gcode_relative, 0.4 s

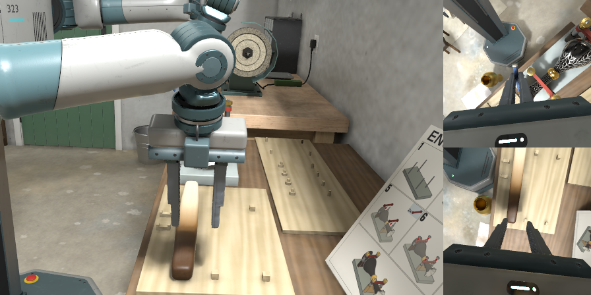R 627 -383 925, -4 22 -97, 99 17 0, 50. L 491 59 1015, -36 3 -93, 40 91 -12, 9. Base. Camera 739 -943 1237, -13 94 -33, 99 16 5

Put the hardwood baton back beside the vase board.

T1 G91 G1 X20.2 Y-70.2 Z15.2 A-8.4 B-1.2 C0.1 S49.5
T2 G91 G1 X9.2 Y-67.9 Z-1.2 A-4.2 B-6.8 C-14.3 S0.0
